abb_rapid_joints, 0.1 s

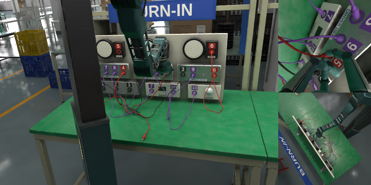R joints -47 18 91 1 -107 -2, 413 371 187, 43 52 -74, 48 56 67, 21, tips 0 30 106, 11 6 149, -12 7 150. Torso joints 830. Base. Camera -232 -895 676, 32 87 -39, 93 -37 -7
MoveAbsJ [-47.4,18.0,91.4,0.6,-107.3,-2.3], vmax, fine, tool0;
g_MoveTo 20.6;
Set_thumb [0.0,29.8,106.1];
Set_index [10.8,6.2,149.0];
Set_middle [-11.8,6.8,149.5];
Set_torso [830.0];
Set_base [0.0,0.0,0.0];

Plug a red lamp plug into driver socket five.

MoveAbsJ [-47.6,18.9,89.8,0.3,-106.1,-2.3], vmax, fine, tool0;
g_MoveTo 17.1;
Set_thumb [0.0,29.8,106.0];
Set_index [-9.9,-5.6,133.5];
Set_middle [8.7,-4.9,135.2];
Set_base [0.1,0.0,0.0];
